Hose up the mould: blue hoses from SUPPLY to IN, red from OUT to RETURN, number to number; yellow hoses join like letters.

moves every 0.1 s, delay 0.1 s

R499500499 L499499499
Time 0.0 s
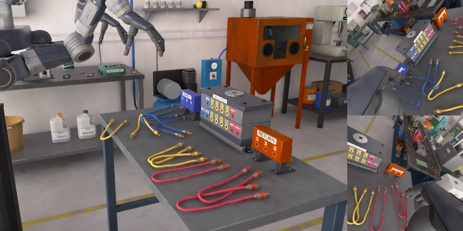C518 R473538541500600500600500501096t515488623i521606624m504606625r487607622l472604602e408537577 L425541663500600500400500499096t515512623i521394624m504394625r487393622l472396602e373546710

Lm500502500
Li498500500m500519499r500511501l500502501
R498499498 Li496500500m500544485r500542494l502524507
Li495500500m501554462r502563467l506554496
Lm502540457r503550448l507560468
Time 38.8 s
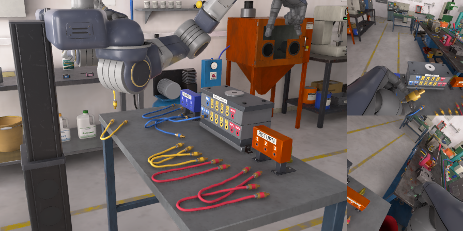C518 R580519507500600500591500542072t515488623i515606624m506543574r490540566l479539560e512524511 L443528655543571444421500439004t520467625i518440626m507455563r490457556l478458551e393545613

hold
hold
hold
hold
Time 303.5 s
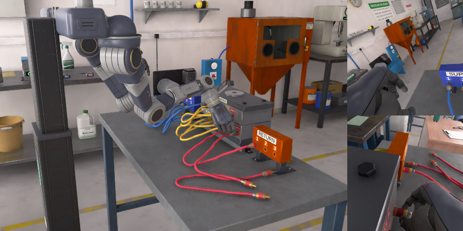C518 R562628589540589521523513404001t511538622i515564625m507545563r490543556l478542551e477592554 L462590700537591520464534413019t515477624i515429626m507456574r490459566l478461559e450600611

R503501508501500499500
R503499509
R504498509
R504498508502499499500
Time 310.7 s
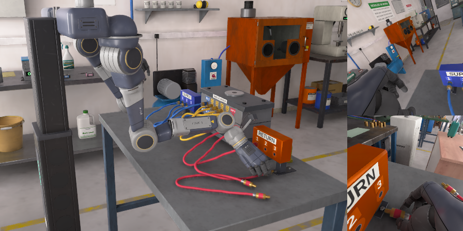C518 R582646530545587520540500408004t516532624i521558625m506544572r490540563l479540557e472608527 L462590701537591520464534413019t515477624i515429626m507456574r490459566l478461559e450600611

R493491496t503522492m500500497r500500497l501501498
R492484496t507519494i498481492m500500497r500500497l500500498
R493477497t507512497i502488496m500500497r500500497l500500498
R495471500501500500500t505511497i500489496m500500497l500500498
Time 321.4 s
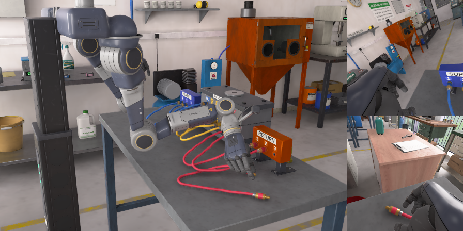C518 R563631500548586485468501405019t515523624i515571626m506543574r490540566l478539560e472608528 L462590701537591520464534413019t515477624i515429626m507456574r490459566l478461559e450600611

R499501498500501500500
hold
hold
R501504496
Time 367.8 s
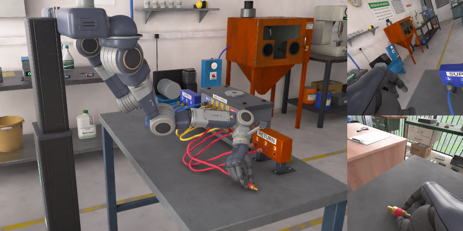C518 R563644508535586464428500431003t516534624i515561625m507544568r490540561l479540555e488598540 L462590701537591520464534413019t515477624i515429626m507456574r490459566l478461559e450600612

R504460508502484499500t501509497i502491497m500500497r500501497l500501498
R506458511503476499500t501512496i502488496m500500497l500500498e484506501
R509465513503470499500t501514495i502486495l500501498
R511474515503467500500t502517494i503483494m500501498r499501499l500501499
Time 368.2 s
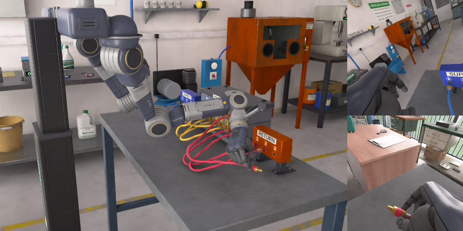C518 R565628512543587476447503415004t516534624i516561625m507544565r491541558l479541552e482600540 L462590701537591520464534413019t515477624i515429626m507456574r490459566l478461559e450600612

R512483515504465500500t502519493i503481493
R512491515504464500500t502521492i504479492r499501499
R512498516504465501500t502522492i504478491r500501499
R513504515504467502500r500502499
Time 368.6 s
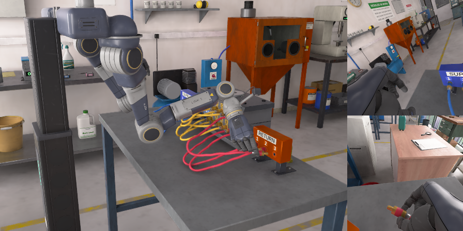C518 R571620521548588506497509400004t516534624i516561625m507545563r490542557l478542551e475604535 L462590701537591520464534413019t515477624i515429626m507456574r490459566l478461559e450600612

R513510513503473501500
R513514510502481500500
R512517507501490500500
R510517505501496500500
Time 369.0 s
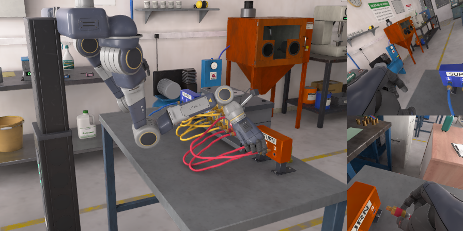C518 R577624528539588528537513408004t516534624i517561625m507545563r490543556l478542551e474606531 L462590701537591520464534413019t515477624i515429626m507456574r490459566l478461559e450600612

R507513503t503519493i502481493
R504508501t503516494i501483494
Rt502514495i500486495
Rt501509497i499490497
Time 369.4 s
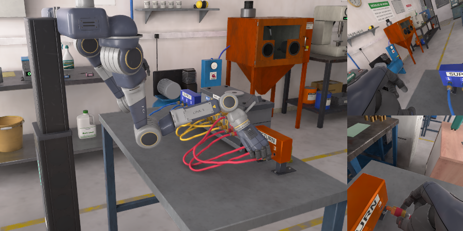C518 R580630530537588530540514410004t516534624i517561625m507545563r490543556l478542551e475606531 L462590701537591520464534413019t515477624i515429626m507456574r490459566l478461559e450600612

R499500499
hold
hold
hold
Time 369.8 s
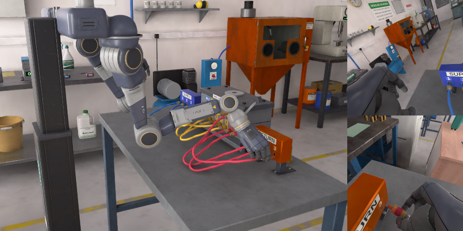C518 R580630530538588530540514410005t517534624i515562625m507545563r490543556l478542551e475606531 L462590701537591520464534413019t515477624i515429626m507456574r490459566l478461559e450600612

R500498501500497500500
R501497503500495500500
R501497504500495500500
R501497504500495499500
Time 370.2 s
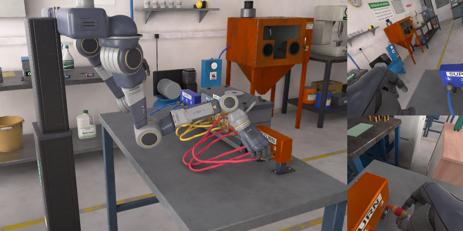C518 R581630531536588532544514411005t517534624i515562625m507545563r490543556l478542551e475606531 L462590701537591520464534413019t515477624i515429626m507456574r490459566l478461559e450600612

R500498502500496499500
hold
hold
R500499500t499509498i502489497
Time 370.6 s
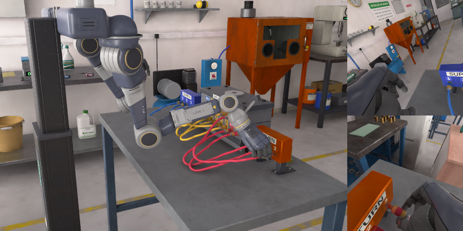C518 R581629532535587533548513414005t517534624i515562625m507545563r490543556l478542551e475606530 L462590701537591520464534413019t515477624i515429626m507456574r490459566l478461559e450600612

R501500501
R503500501
R505499501
hold
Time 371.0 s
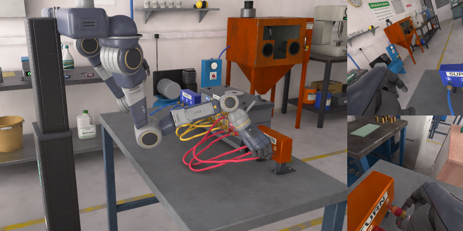C518 R582629533535587533548513414005t517533624i516561625m507545563r490543556l478542551e476606531 L462590701537591520464534413019t515477624i515429626m507456574r490459566l478461559e450600612

R501499500
Rt501513496i502488496
Rt501515495i502485495
Rt501520492i503480492
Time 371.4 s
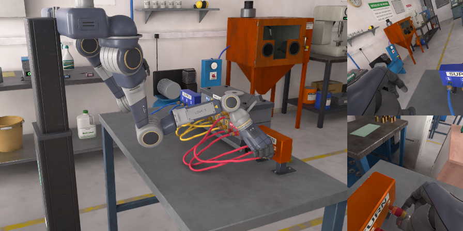C518 R583629533535587533548513414005t516533624i516561625m507545563r490543556l478542551e477606531 L462590701537591520464534413019t515477624i515429626m507456574r490459566l478461559e450600612

R502499502500502500500t503529486i506471486
R504498503500504501500t504533484i507467483
R505498504500505501500
R506498505500505500500
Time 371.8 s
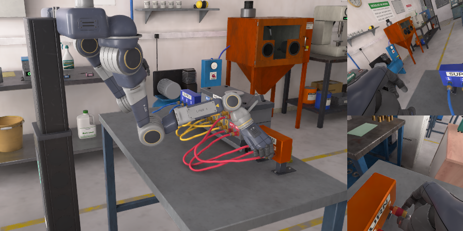C518 R584629533535588532544514412003t516535623i515561625m507545563r490543556l478542551e478605533 L462590701537591520464534413019t515477624i515429626m507456574r490459566l478461559e450600612

R505499506500505500500
R506498507500505500500
R507498508500505500500
R508498509500504499500
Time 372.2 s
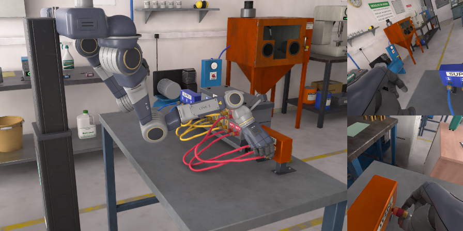C518 R585629534537589527536514408003t513535623i515561625m507545563r490543556l478542551e481603535 L462589700537591520464534413019t515477624i515429626m507456574r490459566l478461559e450600611

R507497508501502499500
R507496508501500499500
R507498507501500499500
R506500506
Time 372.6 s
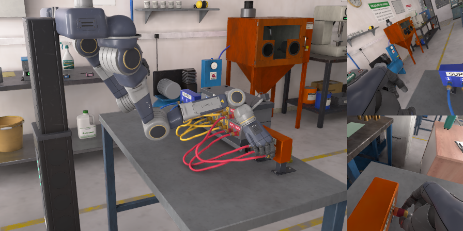C518 R586629534537589525532513406002t511536623i515562625m507545563r490543556l478542551e483601537 L462589700537591520464534413019t515477624i515429626m507456574r490459566l478461559e450600611

R504501507
R503501509501500499500
R503500511
R503498511t508529486i507465482
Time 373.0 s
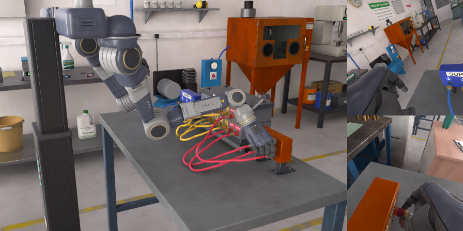C518 R586629535538589525530514406001t511538622i515563626m507545563r490543556l478542551e483601538 L462589700537591520464534413019t515477624i515429626m507456574r490459566l478461559e450600611

R504498509
R505499508
hold
R504499508
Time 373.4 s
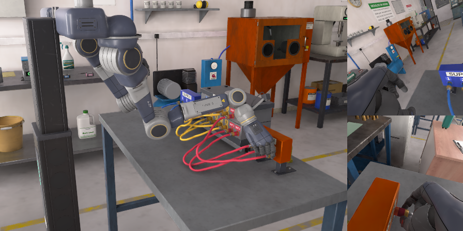C518 R586629535538589525530514406001t511538622i515564626m507545563r490543556l478542551e483601538 L462589700537591520464534413019t515477624i515429626m507456574r490459566l478461559e450600611

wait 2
R502500505501496499500
R500500501501493499500
R499500499501492499500
R498500497500493499500
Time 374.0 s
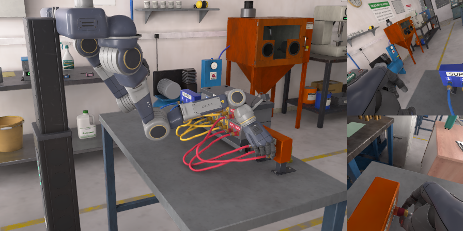C518 R586629535537589527534514407001t512538622i515563626m507545563r490543556l478542551e482602537 L462590701537591520464534413019t515477624i515429626m507456574r490459566l478461559e450600612

R498500498500495499500
R498500499t505530485i507466483
Rt504527487i506469485
Rt503526488i506470486
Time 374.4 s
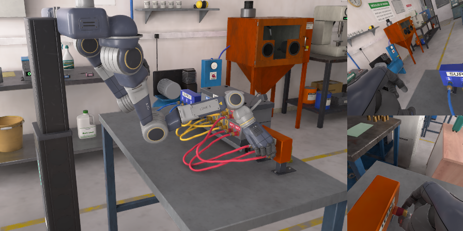C518 R586629534536589529540513409002t514537623i515563625m507545563r490543556l478542551e481603535 L462590701537591520465534413019t515477624i515429626m507456574r490459566l478461559e450600612

Rt501518492i504477491m499500499r500500499l500501499
Rt500512496i503483495
Rt500507498i501491498
Rt500501500i500499500m501500501r500500501l500499501
Rt500500499i500501500m501500501
Rt500499499i500503499
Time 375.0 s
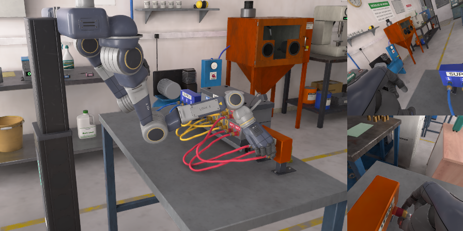C518 R585629534536589529540513410005t514534624i515564626m507545562r490543556l478542551e480603535 L462590701537591520464534413019t515477624i515429626m507456574r490459566l478461559e450600612

Rt500497499i500503499
Rt500490501i500508500m500499503r500499502l501500501
Rt501490501i500506500m499499507r500498503l500500503
Ri500503500m499498507r500497504l500499504
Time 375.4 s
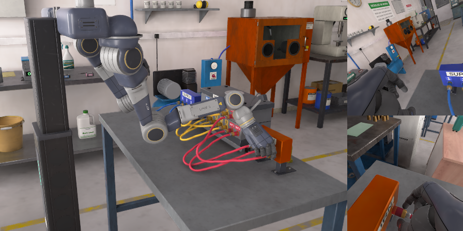C518 R585629534536589529540513410014t514528623i515570625m507544564r490542557l478541552e480603535 L462590701537591520464534413019t515477624i515429626m507456574r490459566l478461559e450600612

Rt501497501m499500506r500499506l501497504
Ri500499500m500500505r500499505l501498504
R499498498m500500502r500500504l501499504
R497495497m500500502l500500502
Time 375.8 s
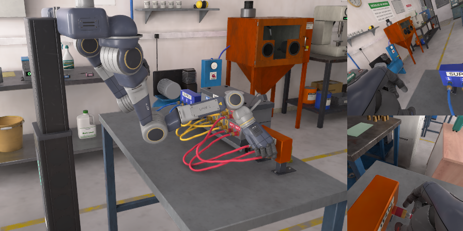C518 R585629534536589529540513410019t515523624i515571625m506543573r490540564l479539557e480603535 L462590701537591520464534413019t515477624i515429626m507456574r490459566l478461559e450600612

R493489495r500500502l500500502
R489482492500500499500
R484474488500500497500
R479466484499501495500
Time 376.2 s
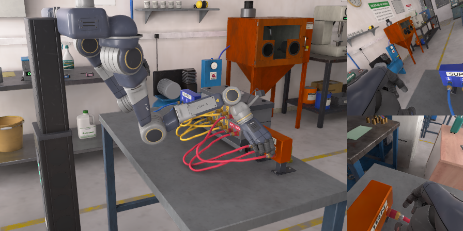C518 R582623531537588529541513410019t515523624i515571625m506543573r490540566l478539560e479604534 L462590701537591520464534413019t515477624i515429626m507456574r490459566l478461559e450600612

R476461480498501492500e485506493
R474458478498500491500
R474458479498500491500
R476462480499501491500
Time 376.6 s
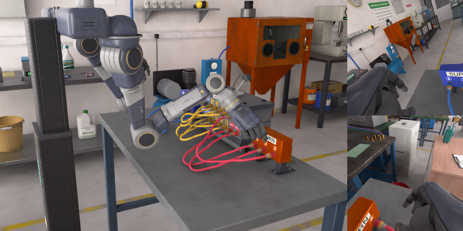C518 R572605522548584527541506409019t515523624i515571625m506543574r490540566l478539560e473607530 L462590701537591520464534413019t515477624i515429626m507456574r490459566l478461559e450600612

R481470484499501493500
R487479489499500495500
R493488494
R497496497500500499500
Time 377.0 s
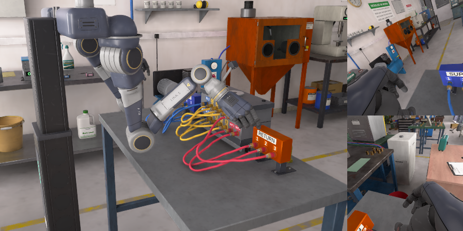C518 R565593516556579525541500409019t515523624i515571625m506543574r490540566l478539560e469609526 L462590701537591520464534413019t515477624i515429626m507456574r490459566l478461559e450600612

hold
hold
hold
hold
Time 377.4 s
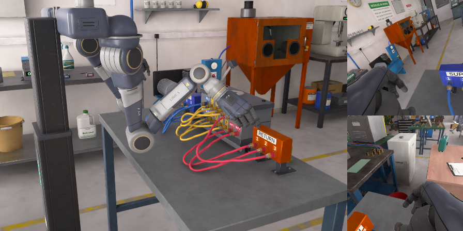C518 R564593516556579525541500409019t515523624i515571625m506543574r490540566l478539560e469609526 L462590701537591520464534413019t515477624i515429626m507456574r490459566l478461559e450600612

hold
hold
hold
hold
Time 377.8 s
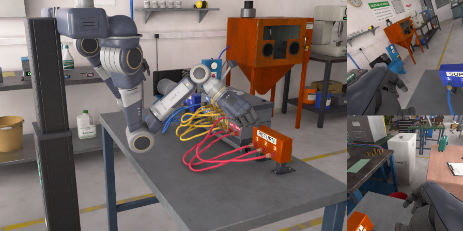C518 R564593516556579525541500409019t515523624i515571625m506543574r490540566l478539560e469609526 L462590701537591520464534413019t515477624i515429626m507456574r490459566l478461559e450600612

hold
hold
hold
hold
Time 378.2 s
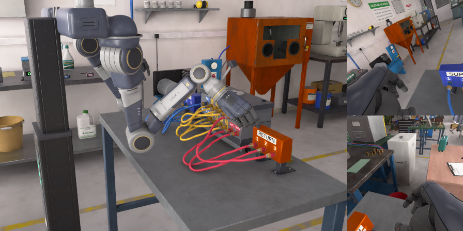C518 R564593516556579525541500409019t515523624i515571625m506543574r490540566l478539560e469609526 L462590701537591520464534413019t515477624i515429626m507456574r490459566l478461559e450600612

done
